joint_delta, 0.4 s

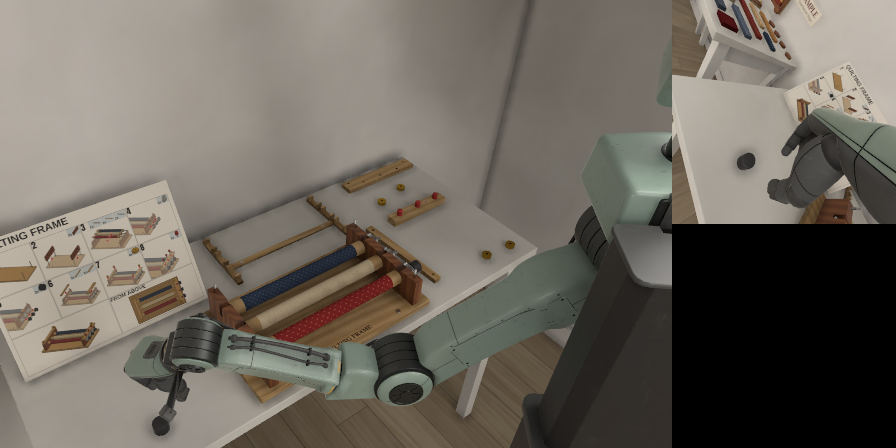R joints -101 44 69 -27 -85 20, 29 730 925, 22 -8 -97, 30 95 -1, 26, tips 19 25 148, 20 88 150, 8 53 89, -13 48 79. Torso joints 609. Base. Camera -602 395 1871, 77 4 -63, 8 -100 4

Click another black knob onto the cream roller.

R468528352436592531501t500499500i500500500m500500500r500500500 B500500500
